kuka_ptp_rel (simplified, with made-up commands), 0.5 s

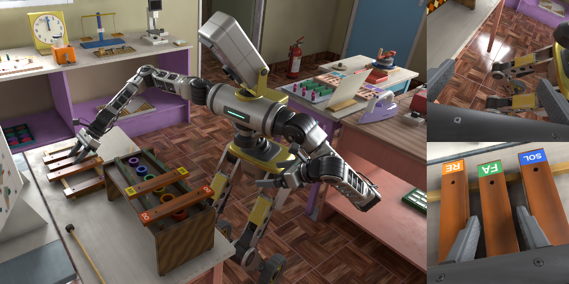R joints 85 88 -104 100 -129 31 48, 502 -507 789, 73 -14 -67, -19 -98 0, 50. L joints -9 57 41 131 -47 97 -42, 245 239 959, -1 -85 -52, -100 -1 3, 110. Torso joints 276. Base. Camera 1016 625 1599, -66 -53 -53, -64 77 4

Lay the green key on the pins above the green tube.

R: PTP_REL {A1 -0.04, A2 0.19, A3 0.07, A4 0.16, A5 -0.13, A6 -0.27, A7 0.17}
R: GRIP(0.0)
